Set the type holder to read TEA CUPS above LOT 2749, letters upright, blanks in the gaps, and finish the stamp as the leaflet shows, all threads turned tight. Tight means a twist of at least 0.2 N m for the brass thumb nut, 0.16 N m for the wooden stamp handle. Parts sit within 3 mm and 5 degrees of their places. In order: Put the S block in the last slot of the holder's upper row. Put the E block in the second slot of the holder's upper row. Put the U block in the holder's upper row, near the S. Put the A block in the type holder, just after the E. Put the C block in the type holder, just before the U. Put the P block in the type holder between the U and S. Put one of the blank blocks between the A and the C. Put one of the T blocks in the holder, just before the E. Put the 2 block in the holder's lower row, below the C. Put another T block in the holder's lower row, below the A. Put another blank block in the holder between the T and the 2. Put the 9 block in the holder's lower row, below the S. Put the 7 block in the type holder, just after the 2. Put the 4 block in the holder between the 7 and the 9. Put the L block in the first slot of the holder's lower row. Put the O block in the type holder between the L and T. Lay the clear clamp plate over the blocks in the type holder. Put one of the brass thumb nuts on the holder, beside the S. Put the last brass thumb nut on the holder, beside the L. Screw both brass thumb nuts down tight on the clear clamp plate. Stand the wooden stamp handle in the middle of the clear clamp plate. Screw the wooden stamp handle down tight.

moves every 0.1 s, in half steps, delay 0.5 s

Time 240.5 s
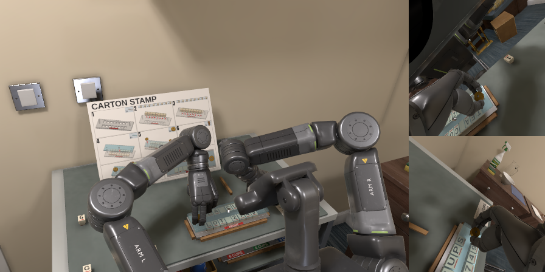C532 R545669430502600500594498534016t514531624i524561625m506563626r490543556l478542551e595600416 L498668411501600499478501598017t516470624i524439625m507437625r490457556l478458551e450627377

R501498498500454500500t500499500i500502500m500501500 L501498498500454500500t500501500i500499500e480498481
R501498498502416501500t500498500i500502500m500502500 L501498498500416500500t500502500i500498500m500499500
R501498498502394501500t499498500i500502500m500502500e570508507 L499498497500394500500t500502500i500498500m500498500e441494438
R503498499500390500500t499496500i500505500m500505500r500500501l500500501 L499498497500390500500t500504500i500496500m500497500e431516435
R504498497500390500500t499496500m500503500r500500503l500498504 L501496498500390500500e427530427
R503500499500390500500t500498500m501502499r500499503l500499503e605566531 L501498498501388498500t500501500m500498500r500501502l500501501
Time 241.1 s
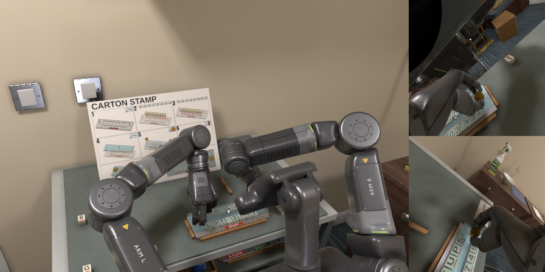C532 R545669430502600500591498541019t514529624i524562626m505564626r490543556l478542551e597600416 L498668411501600499471501596019t515471624i524437625m507436626r490457556l478458551e448627375

R503498499500390500500t501500500r500498507l501498505 L501496498501388498500i499499500r501504503l501502505
R504498497500390500500r500499504l500500503 L501496498501390498500i499499500r500501505l500501503e466472406
R504498497501392503500r500500504l500500503 L502498496503394499500r500501503l501502505
R503498499501400503500r500500502l500500502 L502498496502400501500r500500506l501501504
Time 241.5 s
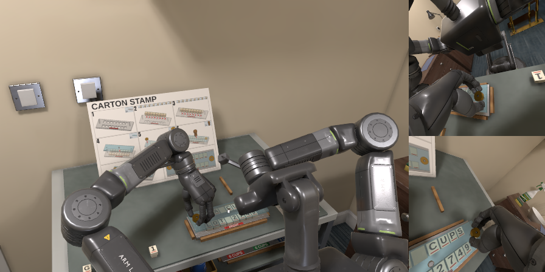C532 R545668430501600501547499588024t514527624i524565626m505567626r490543556l478542551e609602417 L498668411500600499419501558024t515473624i525435625m507434626r490457556l478458551e439627365

R502500501500404500500r500500502e564568496 L501498498500402500500r500501505e517436437
R502500501500410500500r500500502 L501498498501408498500l500500502
R500498500499412502500r500500502l500500501 L501498498503412499500r500500502l500500501e554410457
R500498500497418501500e504560520 L502498496502420501500l500500501e554426480
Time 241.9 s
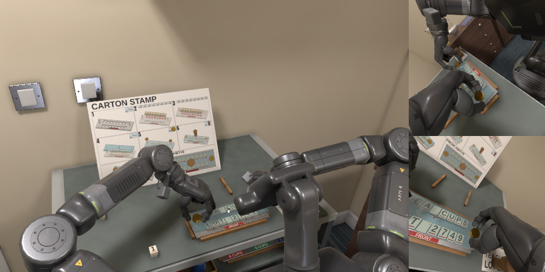C532 R545669430500600501468499595028t515525624i524568626m506568625r490541562l478540556e631617422 L498668411501600500402501480027t515475624i524432625m507432626r490460559l478460555e428626347

R500498500499422502500r500499501e488564530 L501496498499422502500r500500501e540454504
R502502501498420499500 L500500500500418500500e537470525
R500498500500412500500l501499501 L500498500500410500500e542472542
R499498497500402500500 L501496498500404500500e544480566
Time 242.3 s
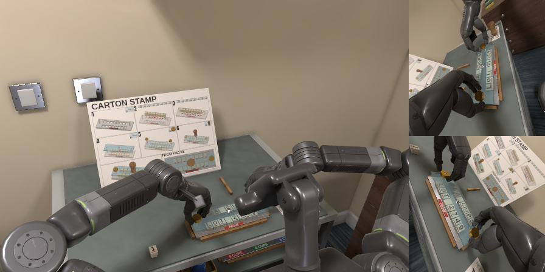C532 R546669430499600501410499543028t515525624i524568626m506568625r490541565l478540558e646633422 L498668411501600501446502416027t515475624i524432625m507432626r490460565l479461559e434608331

R499498497500396500500 L501498498500396500500e547494592
R499498497500390500500 L501498498500390500500e550508607
R499500497500390500500 L501500498499390502500e565502596
R499500497500390500500e398500531 L501500498497390501500
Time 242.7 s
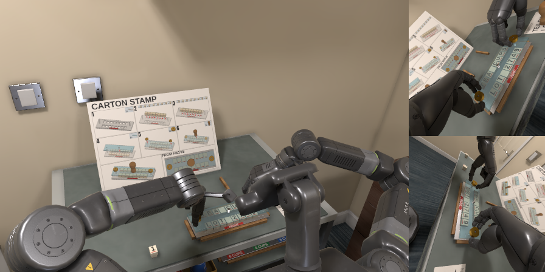C532 R546669430499600500401499485028t515525624i524568626m506568625r490540566l478540559e642643428 L498668411500600501502501400027t515475624i524432625m507432626r490460566l479461559e443600334

R499498497501390498500 L502498496498390499500
R497498496503392499500i499501500e405478512 L503496495500392500500
R495498496503404499500e430424493 L500500496497404501500
R497498496503414499500e449380473 L499498497498416499500
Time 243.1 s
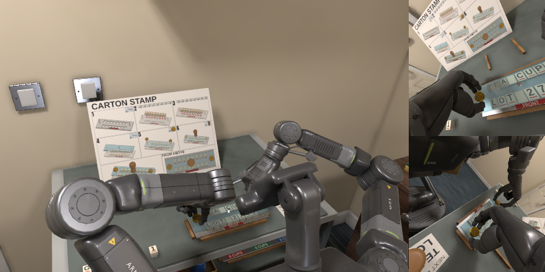C532 R546669430499600499440498420028t515525624i524568626m506568625r490540566l479539560e625646436 L498668411500600502571502430027t515475624i524432625m507432626r490460566l479461559e453600353

R501498498501432498500t498500500e458384462 L499498497500432500500
R501498498501464498500 L499498497500464500500
L501498498500490500500
hold
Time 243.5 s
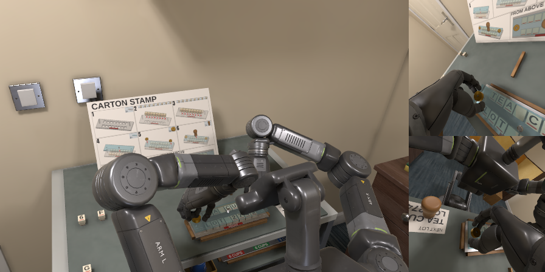C532 R546669430499600498506498400028t516525624i524568626m506568625r490540566l479539560e610645439 L498668411499600501600501493028t515475624i524432625m507432626r490460566l479461559e466597361

R500498500
Rt501504500i500495500m500496500 Lt500495500i500504500m499506499
R499498497500502500500 L499498497500504500500i500505500
R499498497500506500500t501504500i500495500m500495500 L499498497500508500500t500495500i500505500m500506500
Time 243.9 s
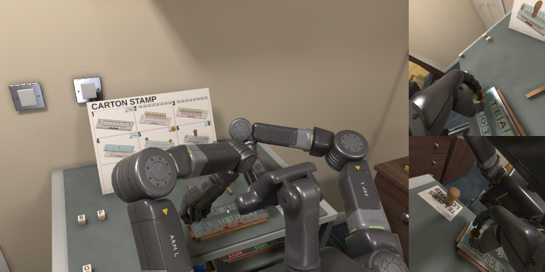C532 R545668430501600498551498414028t515526624i523569626m506568625r490540566l479539560e602625433 L498668411498600500592501540028t515475624i524432625m507432626r490460566l479461559e472598366

R501498498500514500500t500499500i500494500m500495500e505496498 L501498498500514500500t500496500i500505500m500499500
R501498498500534500500t500499500i500495500m499500500 L501498498500532500500t500498499i500502499m500502499
R501498498502570501500i500494500e546498496 L501500498500570500500t500489497i499505498m500507497r500500498l500500499
R501498498500596500500t501507499i500497499m500496499e570494489 L501498498500596500500t501484494i499508497m500510496r500500497l501500497
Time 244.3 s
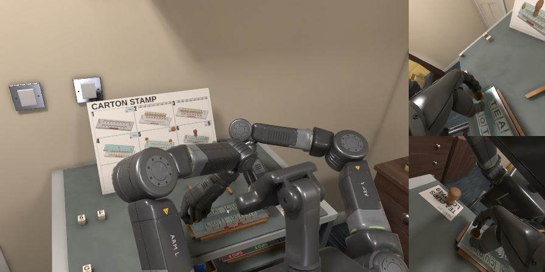C532 R546669430501600499551498414025t514527624i523567626m506567625r490540566l479539560e602625433 L498668411498600500592502539024t515473624i524434625m506434626r490460566l479461559e472598366

R501498498500600500500t502516496i499493497m500491497r500500497l500500498 L499498497500600500500t500482494i499509497m500510496
R498498499500590500500t502522494i498491496m500488496l501500497e579524494 L499498497500590500500t500481493i498510497m499511495r500500497
R498498499499582502500t502517495i498492497m500490496r500500497e575536496 L499498497501582498500t500479492i498510497m499512495r500500497l501500498e423534476
R498498499499576502500t502515495r500500497l501501497 L499498497501574498500l500500498
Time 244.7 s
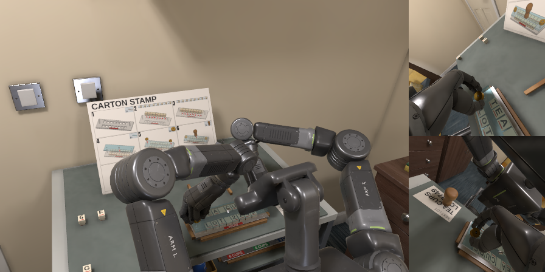C532 R545669430501600498533498406021t514527624i524561626m506565626r490540566l479539560e608624432 L498668411498600500598502521019t516470624i524437625m506435626r490460566l479461559e469598364

R498498499502574501500t502517494i498491496m500489495r500500497 L499496497500572500500t500481493i499509497r500500497l500500498e422556482
R498498499502572501500t501519493i498490496m499488495r500500497l500500498 L499496497502572501500t500486496i499506498m500508497l500500498
R500498500500572500500t501522493i498489496m499487495r500500497l500500498e554488466 L498498499501572498500r500499497l500499498
R500496500500574500500t501522492l500500498e551494469 L498498499500574500500l500499498
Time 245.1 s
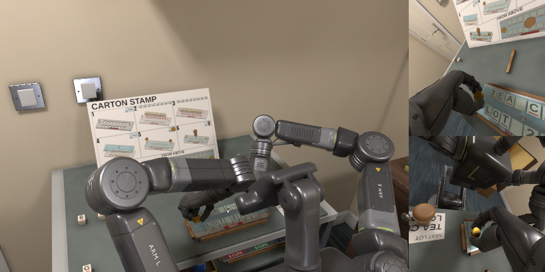C532 R546669430500600499465499406017t515530624i524560625m506564626r490540564l479539557e625627430 L498668411498600500588502452016t516468624i524438625m506436625r490460562l479461557e455601357

R499496502502574501500r500501497l500501498 L498496499500572500500l500499498
R499498502502572501500l500501498 L499498497500572500500t500483494i499507498m500509496r500499498
R502498501503574499500e531498477 L499498497501574498500t499483494l500499499
R502498501501574498500e521508488 L498498499501574498500t499484495r499499499l500499499
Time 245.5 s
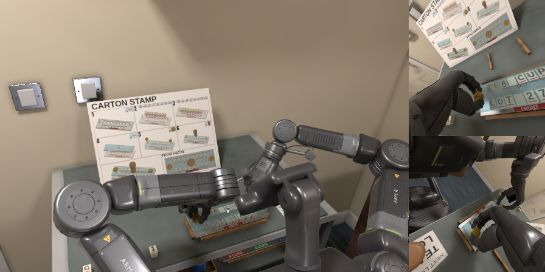C532 R546669430499600499422498438017t516530624i524560625m506564625r490540560l479540555e637626424 L498668411499600501551502414016t516468624i524438625m506436625r490460559l479461554e439612352

R501498503500574500500m500487494r499501499l500501499e512508495 L500498500500574500500t499482494i499508498m500510496r499498499
R501498503503574499500e501498498 L500498500502572501500t500480493i499509497m500511496
R501498503503572499500e489490504 L500498500500572500500t500478492m499511495
R502498501501572498500r500502499e476482508 L500498500500572500500i498509497
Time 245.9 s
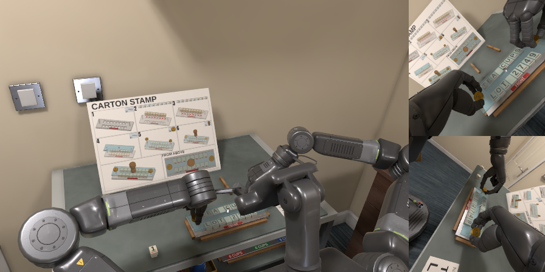C532 R545669429498600499401498487016t516531624i525560625m506564625r491541557l479541552e646626418 L498668411500600501500501400016t516469624i524438625m506436625r490459557l478459552e428623344

R504498502501574498500e465476512 L500498500500572500500
R502498501501576498500e453470515 L500498500500574500500
R502498501500574500500e443470517 L500498500498574499500
R502498501500574500500 L500498500498574499500
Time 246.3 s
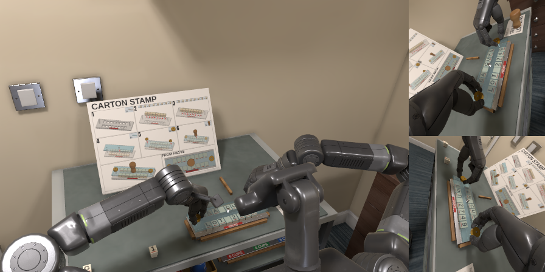C532 R545669429498600500408498540016t516531624i525560625m506564625r490541556l478542551e647626418 L498668411500600502448502414016t516469624i524438625m507436625r490457556l478458551e423633342

R502498501501574498500 L502496501500574500500
R503496499501574498500 L502496501499574502500t498479492
R503498499501572498500e425452495 L503498499499574502500
R504498500500574500500 L503498499499576502500
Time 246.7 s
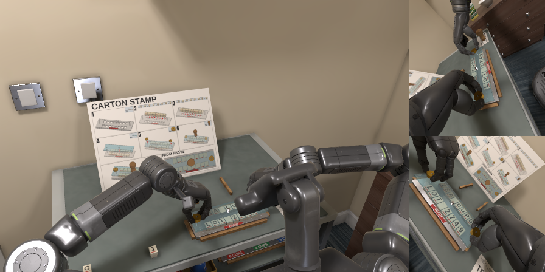C532 R545669430499600501442499581016t516531624i525560625m506564625r490543556l478542551e638620421 L498668411501600501412502453016t517468624i523438625m505437625r490457556l478458551e423640348

R504498500500574500500 L503496499499574502500e542502560
R505498498501574498500 L504498500499574502500e544490555
R504498497501574498500e431468482 L505496498499574502500t497480492i499511496m501512495
R505498498500574500500 L505496498499576502500
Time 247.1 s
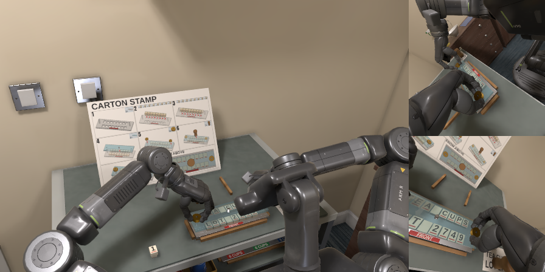C532 R545669430500600501492499600016t516531624i525560625m506564625r490543556l478542551e623610421 L498668411502600501400502504016t517468624i523437625m505436625r490457556l478458551e428644360

R505496498500574500500 L504498497498576504500e552496550
R506498496498566499500i498492497 L504496497498568504500e546468533
R507496495498548499500 L504496495499548502500e532454516
R505496494498532499500 L504496495499534502500t496480493i498510497m499511496e524452505
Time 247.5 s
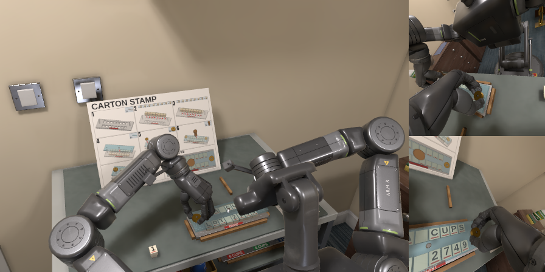C532 R545669430501600502545498590016t515530624i525560625m506564625r490543556l478542551e608603418 L497668411502600500417502555016t517468624i523437625m505436625r490457556l478458551e437644371

R505498494498526499500e485498495 L504496497499528502500e522454500
R505498494500524500500e486490489 L504498497502524501500e522456500
R502498496500500500500e498502504 L502498496500500500500t494479492e501502503
hold
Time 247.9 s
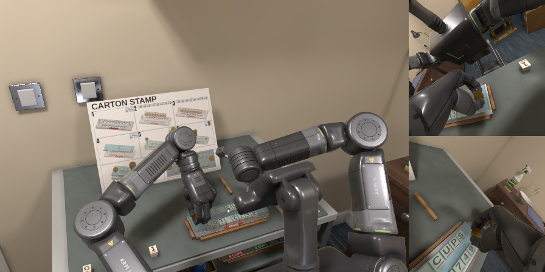C532 R545669430501600501582498558015t514531624i524557624m507564625r490543556l478542551e599601417 L498668411501600499453502588016t517468624i524438625m507437625r490457556l478458551e445639377

Rt504521493i498495498m499485494
hold
L504496497
Rt503520493m499486494 Lt496481493i499509497
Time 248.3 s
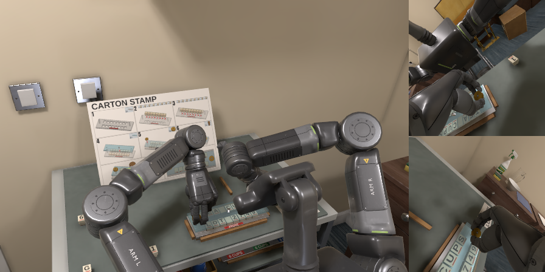C532 R545669431502600502590498543015t513531623i524557624m507564625r490543556l478542551e596601416 L498668411501600499469501595016t518468624i524437625m505437625r490457556l478458551e448632377

R504496495497498501500t502510497i499497499m500493497 L504496497502498501500t497490497i499504499m500505498
R508496493497494501500t500499500i501500500m500499500 L506496496502496501500t500501500i499500500m500501500
R509496491497466501500t500499500i500501500m500501500 L506496496500468500500i500499500m500499500
R508498493497424501500t499499500i500502500m500502500 L504498497500426500500t500501500i500498500m500498500e460496463
R505498494497396501500t498499500i499502500m500503500 L502498496500398500500t499501500i500498500m500497500
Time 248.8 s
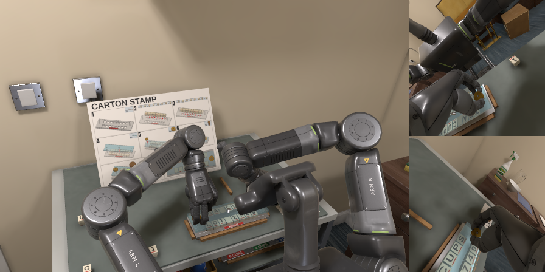C532 R545669431502600502588498547015t514532623i524558625m506564626r490543556l478542551e597601417 L498668411501600498465502593016t517468624i524438625m505437625r490457556l478458551e447634377

R504498495499386502500t498499499i499502499m500504500e592526511 L502496496500388500500t500502500i500497500m500496500e435494424
R502498496499386502500t499498499i499502499 L501496498500388500500t500501499m500497500
R502498496500386500500t499498499i500502499e609572528 L500498500501388498500e446484409
R501500498502414501500t500499500 L500498500501416498500
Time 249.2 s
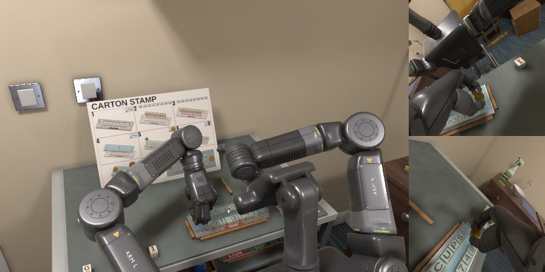C532 R545668430501600501573499568021t516527624i525560625m506565626r490543556l478542551e602602417 L498668411501600499442501581020t517471624i523436625m506436625r490457556l478458551e443633373

R503500499501460503500t500501500 L501498498501462498500r500501502l500501501
Rt500501500 Lt499501501i500499500r500501504l500501503
R499498497500498500500i500499500 Lr500502502l501502502
Lr500500502l501500502
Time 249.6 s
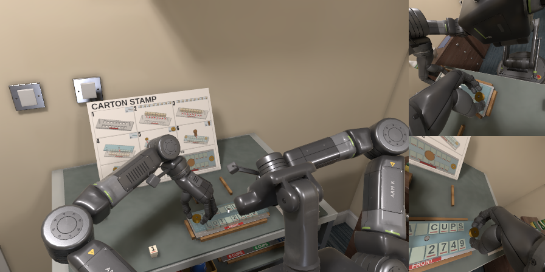C532 R546668429500600501500499600026t514526623i524564625m506569626r490543556l478542551e623611421 L498668411501600500401501513025t517473624i523433625m506432625r490457556l478458551e430631356

Rt501499501i499501501m500499500r500499502l500499502 Lt499500500m501500500r500501505l501501504
Rt501502501i499498501m500494500r500497510l501497509 Lt499495500i500504500m501505500r500501507l501501506
R500498500500502500500i499497501 L500498500r500501506
R500498500500504500500t501504500i500495500m500494499 L498498499500502500500i500504500m500505500
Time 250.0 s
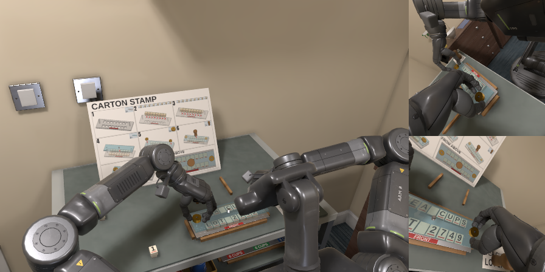C532 R546668430499600501482499598026t514526623i525565624m506569626r490543556l478542551e628615422 L498668411501600500400501496026t517474624i524433625m506432625r490458558l478459553e428630352

Rt501505500i500501500m500494500 Lt499501500i500505500m500505500l500500501
R501498498500504500500t501500500m500494500 L501498498502504501500t500495499i500503500m500503499
R501498498500504500500t501502500i499497500m500499500 L501500498502506501500t501486496i499507498m500507497r500500498l500499498
R499500497500514500500t501510497i499492498m500497497r500500499l500501498 L500500500500514500500t502476492i498509496m499509495r500500497l501500497
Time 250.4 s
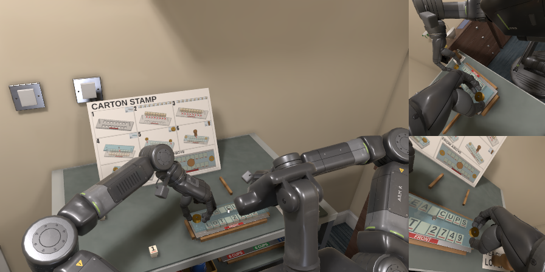C532 R546668430499600501482499598023t514527624i524564626m506565626r490540564l479539558e628615422 L498668411501600500400501496021t516472625i524435625m506435625r490460565l479461559e428630352

R499500497500526500500t501515496i499490498m499495497r500500497l501500497 L500498500500526500500t502475491i498510496m499510495
R499498497500534500500t501513497i499493498 L501498498500534500500i498512496m499511495r500500497l501499497
R501496498500536500500t503514496i499492497m500494497r500500497l501500497 L501498498500536500500r500500497l501500498e518502531
R501498498500538500500t504516495i498491497m500494497r500500497 L502498496500538500500t499477492l500500498
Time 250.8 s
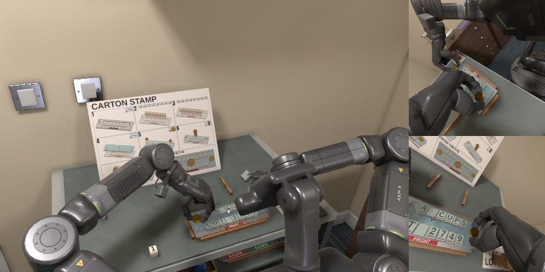C532 R546668430500600501485499599021t515527625i524564626m506561626r490540566l479539560e627614422 L498668411501600501400501499018t516471624i524437626m506438625r490460566l479461559e428630352

R501498498500538500500t505518495m500493497l500500497 L502496496500538500500r500500497l500500498
R501496498501536498500t506518495r500500497l500500498 L502498496500536500500
R501496498501536498500t508519494i498491497m499492497l500500498 L502498496499536502500t495478492r500499497l500499498
R501498498502530501500t509522493i498490497m499491496r500501497l500501498 L502498496499532502500
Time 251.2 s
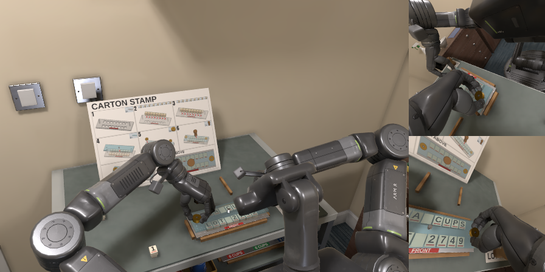C532 R546669430500600501507499600017t512529624i524562626m506561625r490540563l479539557e621611422 L498669411502600500402502521016t519468624i524436625m505439624r490460562l479460555e431632357

R501498498500522500500t510523492i498489496m499490495 L501498498500522500500t492478492r500499498l500499498e513498515
R501496498500516500500t511523492l500501498 L501498498500514500500
R498496499500514500500t512522492r500501499l500501499 L501498498500512500500t490478492m501509497r500499499l500499499
R498498499500512500500 L501498498500514500500
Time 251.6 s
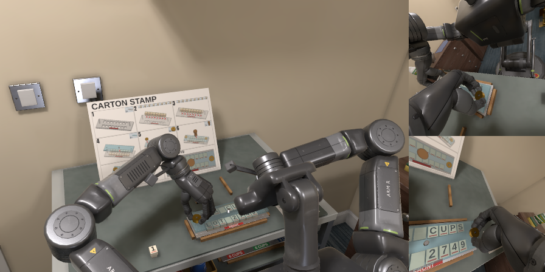C532 R546669430501600501534499594016t510530624i524561625m506561625r490540559l479539554e613608422 L498668411501600500411501546015t521468624i523437625m505439624r490460559l479460553e435633364

R500498500500512500500e488492497 L501498498500514500500t489478491r500499499
R500496500500512500500i497487495r499501499l500501499 L504498497500514500500
R500496500500514500500 L504498497500514500500t488478491m500509496r499499499
R501498498500514500500t513521493m501492497r499501499 L503498499500514500500
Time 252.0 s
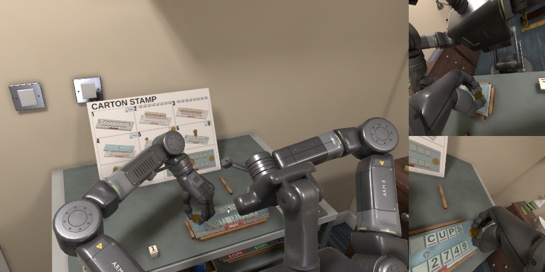C532 R546669430501600501546499589015t510531623i524561625m505560624r490541557l479540552e610607421 L498668411501600499418501556014t522468624i523437625m505439624r490459557l478459551e437633366

R501496498500512500500 L503498499500514500500t487477491
R499496497500512500500 L503498499500514500500
R498498499499514502500t514522492r500501500 L503498499502514501500
R501498498500498500500 L501498498500498500500t487478491i499509497
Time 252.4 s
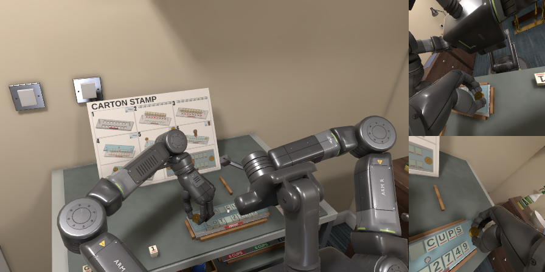C532 R546669430501600501554499584014t510532623i525561625m505559624r490542556l478542551e607606421 L498668411501600499423502564015t521469624i523438625m506439625r490458556l478458551e438633368

hold
hold
Rt514522492i496485494 Li499507498m501512495
hold
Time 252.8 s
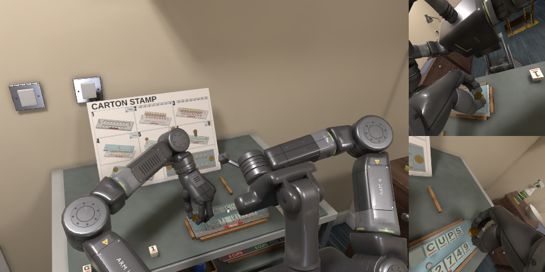C532 R546669430501600501560498580014t510532623i525562625m506560624r490542556l478542551e606605420 L498668411501600499429502570014t521468624i523439625m505439625r489457556l478458551e439633370

hold
R500498500499510502500 Lm500511495
R497498501499518502500
R496498503500526500500
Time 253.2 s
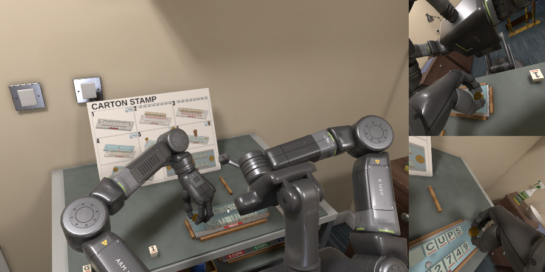C532 R546669430501600501558498581014t511531623i525562625m506559624r490543556l478542551e606606421 L497668411501600499427502568014t520468624i524440625m505438625r489457556l478458551e439634370

R497498501500534500500t515522492e474486490
R497498501499536502500e472476480
R497496501501536503500
R499498502502538501500
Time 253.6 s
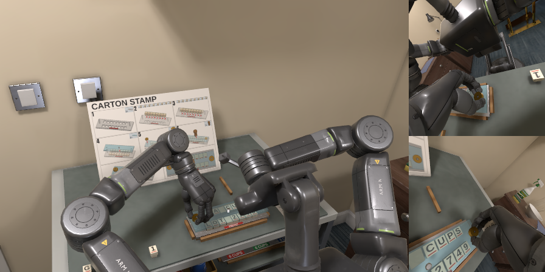C532 R546669430501600501563499578015t512531623i524562625m506559624r490543556l478542551e605606421 L498668411501600499427502568014t520468624i524440625m506438625r489457556l478458551e439634370

R498498504500536500500e475490488
R498498504500528500500
R501498498502490501500e506508510 L501498498500500500500
hold
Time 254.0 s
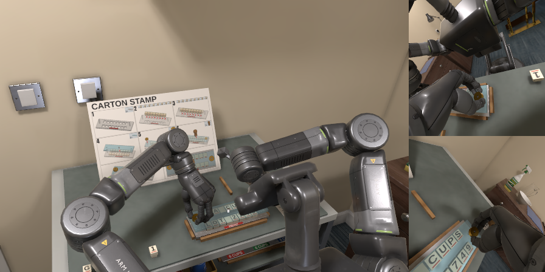C532 R546669429501600501580499560015t512531624i524562625m506559624r490543556l478542551e600602418 L498668411501600499427502568014t520468624i524440625m506438625r489457556l478458551e439634370

hold
Li499506498m501513494
hold
R501498498500500500500 Li499505498m501512495
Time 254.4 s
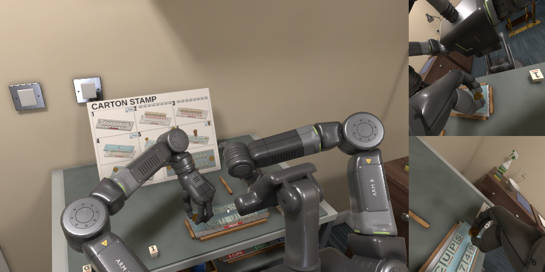C532 R546669429502600501586498551015t512531624i524562625m506559624r490543556l478542551e598601417 L497668411502600499427502568014t519468624i524440625m506437625r489457556l478458551e439634370

Rt514523491i497484494m499494497
hold
hold
R501498498500500500500i497483494m500496498
hold
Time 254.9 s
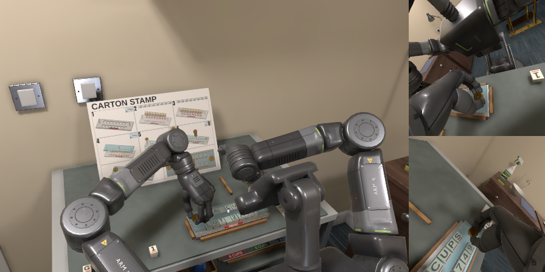C532 R546669429502600501584498554015t514531624i524563625m506558624r490543556l478542551e599602418 L497668411502600499426502568014t519468624i524440625m507437625r489457556l478458551e439634369

hold
hold
Rt511518494i497485495m500497499 Lt494483494i499504499m500510496
R502498501t504507499i499494499m500499500 Lt496493498i500502500m500504499
R501498503499504502500t500499500i500501500m500501500e496494494 Lt500501500i500499500m500499500
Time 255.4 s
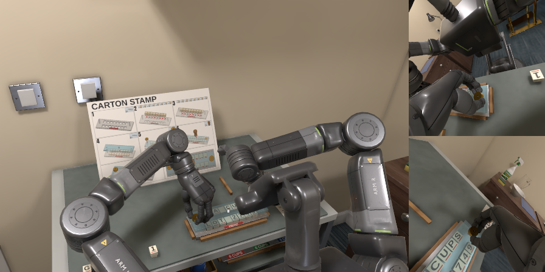C532 R546669429502600501583498555014t514531624i524563626m506558623r490543556l478542551e599602418 L497668411502600499426502568014t519468624i524440624m507437625r489457556l478458551e439634369

Rt500499500m500501500e495492491 Lt499501500i500499500
Rt501499500i500503500m500502500 Lt499502500i500498500m500498500
R500498500500502500500t502498500i500503500m500503500 Lt499502500i500497500m500498500
Rt502496500i500504500m500507500r500500501l500500501 Lt499504500i500496500m500496500
Rt502496500m501509501r500499502l500499504 Lt499504500
Rt502497500m501509501r500498506l500499503 Li500497500r500500501
Rt501499500m501504501r500499504l501498505 Lt498501500i500498500m500500499r500502503l500501504
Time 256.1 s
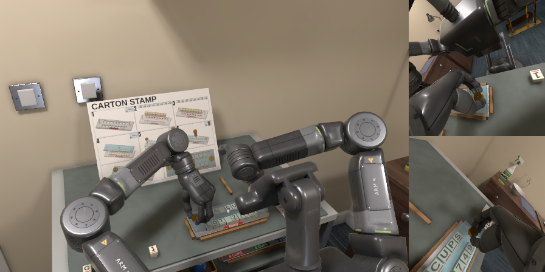C532 R546669429501600501584499554018t513529624i524565626m505559624r490543556l478542551e599601416 L497668411501600499427502568018t520470624i525439625m507435626r489457556l478458551e439634369

Ri500499500l500500503 Lt497500500i499498500r500502506l500501503
Rm500499501r500498503l500500503 Lt497500500i499498501m500501500r500501504l501502506
Rr500498504l500500502e496492494 Lt497500500
Rt500501500 Lr500500502l500500503
